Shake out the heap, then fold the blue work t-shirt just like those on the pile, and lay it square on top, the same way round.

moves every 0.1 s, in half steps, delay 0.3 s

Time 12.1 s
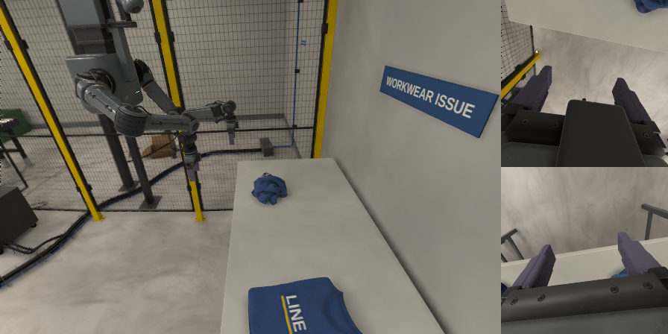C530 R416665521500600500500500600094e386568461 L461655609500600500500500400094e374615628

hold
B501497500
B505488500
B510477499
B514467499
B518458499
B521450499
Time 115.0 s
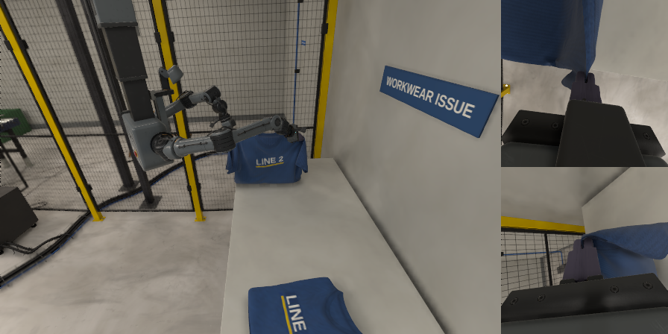C530 R567644581562556555499571429003e463607499 L468644582534593487500486401003e394594641

R500500524 L500500522 B493490501
R500500526 L500500526 B493490500
R502498526 L502498526 B493489500
R502498528 L500500526e492496525 B492489500
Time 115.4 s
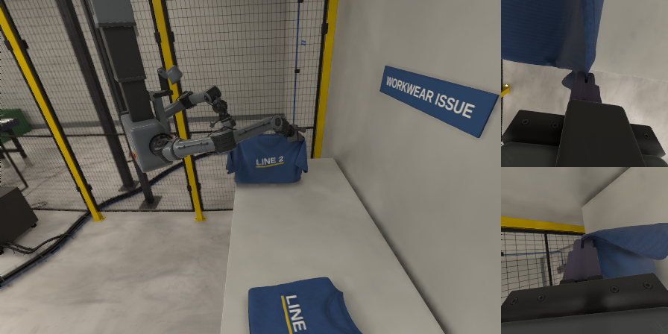C530 R567644581562556555499571429003e464607498 L468644582534593487500486401003e394594640

R502500526 L500500528 B492489500
R500502528 L500500528 B491488500
R500502530 L500500530 B491488500
R502498530 L500500530 B491488500
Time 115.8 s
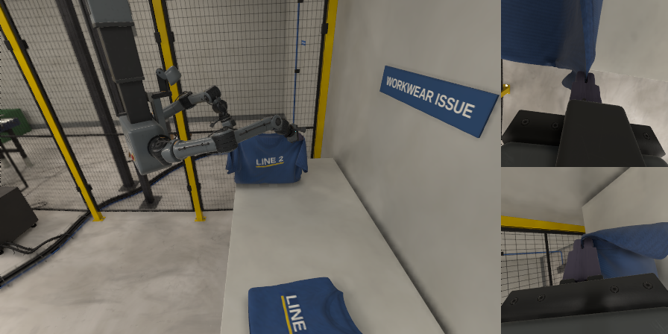C530 R568644581562556555500571429003e465607496 L468644582534593487500486401003e392594639

R500498530 L501500532 B491487500
R501500532 L501500532 B491487500
R502500530 L502500530 B491487500
R501500534 L501500532 B491486501
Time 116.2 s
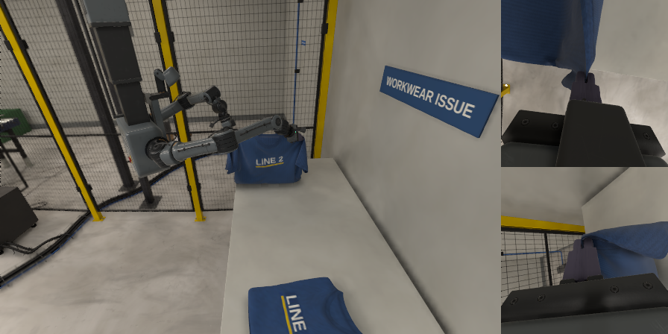C530 R567644582562556555500571429003e466606495 L468644582534593487500486401003e391595637

R501500534 L501498534 B490486501
R501500534 L501498532 B490486500
R501500532 L501500532 B490486500
R501500532e500494530 L501500534 B490486500
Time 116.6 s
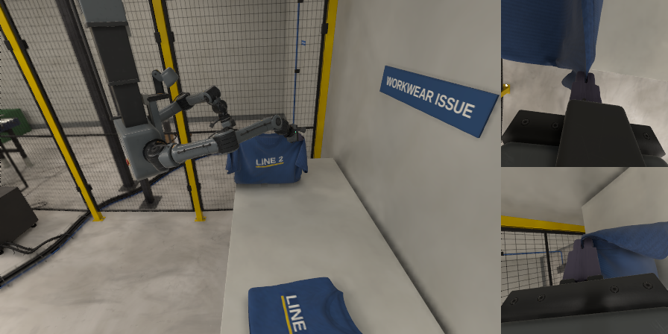C530 R567644582562556556500571429003e467606494 L468645582534593487500486401003e389595634

R503500532 L501500534e488496523 B490487500
R503498534 L501500532 B491487500
R501502534 L501500534 B491486500
R501500532 L501500534 B490486500
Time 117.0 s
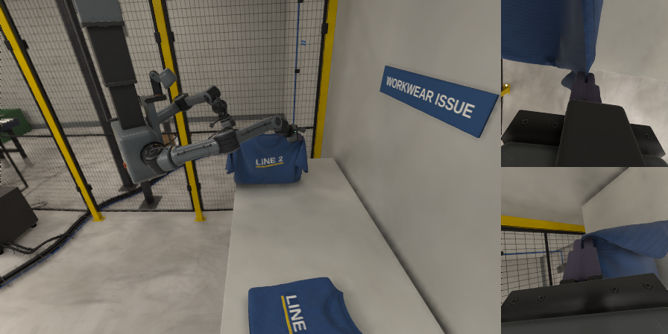C530 R567644581562556556500571429003e467605493 L468644582534593487500486401003e387595632

R502498530 L500500530 B490486500
R501500532 L498500530 B491487500
R501500534 L501500532 B491487501
R501498532 L503498532 B491487501
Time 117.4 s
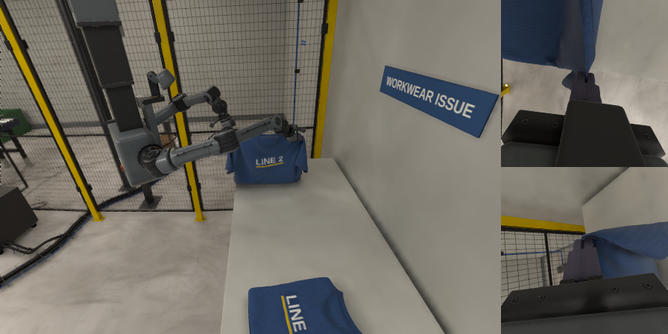C530 R567644581562556556500571429003e467606493 L468644582534593487500486401003e385596628

R500500528 L500500530 B491488500
R502500528 L500500528 B491488500
R500500530 L500500530 B492488500
R500500528 L500498528 B492489500
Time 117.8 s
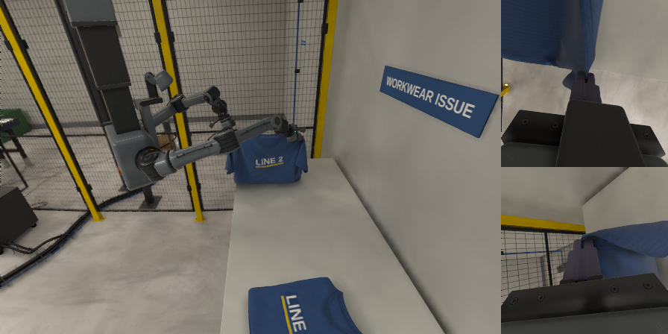C530 R567644582561556556500571429003e466607494 L468644582534593487500486401003e382596625

R502498526 L502498526 B492489500
R500500526 L500500526 B493489500
R502502524 L500500524 B493490500
R502500524 L502498522 B493491500
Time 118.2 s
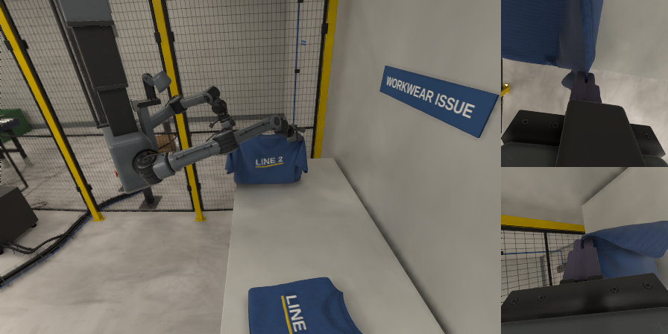C530 R567644581562556556500571429003e464608496 L468644582534593487500486401003e381596621

R500500522 L500500522 B494491500
R502500520 L500500520 B494491500
R501498518 L502500520 B494492500
R501500516 L499500518 B495493500
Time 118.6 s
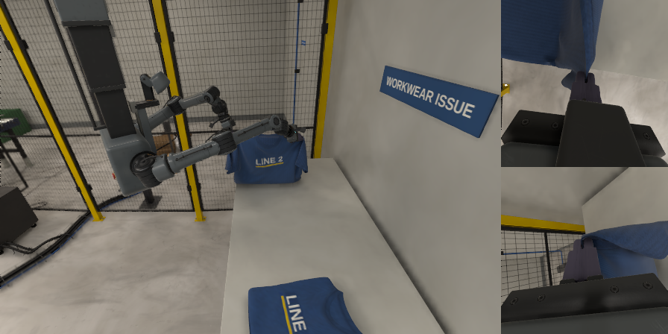C530 R566644581561556556500571429003e462610498 L467644581534593487500486401003e379597618

R501502516 L499500516 B496494501
R501500516 L501498516 B496494501
R501498514 L501498514 B496494500
R501500510 L501500510 B496495500
